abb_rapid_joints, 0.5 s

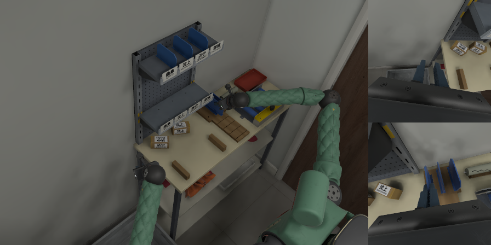R joints 118 56 -108 114 -114 65 65, 838 -283 154, 71 0 -71, 0 -100 -1, 3. L joints 85 69 -55 120 78 -80 -146, 731 368 249, 68 -18 -70, -26 -97 0, 22. Torso joints 460. Base. Camera 10 919 1656, 43 -48 -76, -68 -73 8
T_ROB_R: MoveAbsJ [117.8,56.4,-107.8,114.0,-114.1,65.1,64.9], vmax, fine, tool0;
T_ROB_R: g_MoveTo 2.9;
T_ROB_L: MoveAbsJ [85.5,69.5,-55.0,120.0,78.0,-79.9,-145.6], vmax, fine, tool0;
T_ROB_L: g_MoveTo 22.4;
Set_torso [460.2];
Set_base [0.0,0.0,0.0];

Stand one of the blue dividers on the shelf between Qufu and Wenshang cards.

T_ROB_R: MoveAbsJ [124.8,57.4,-104.9,123.1,-108.2,73.5,69.4], vmax, fine, tool0;
T_ROB_R: g_MoveTo 0.0;
T_ROB_L: MoveAbsJ [85.5,69.3,-55.1,119.8,78.0,-80.0,-145.6], vmax, fine, tool0;
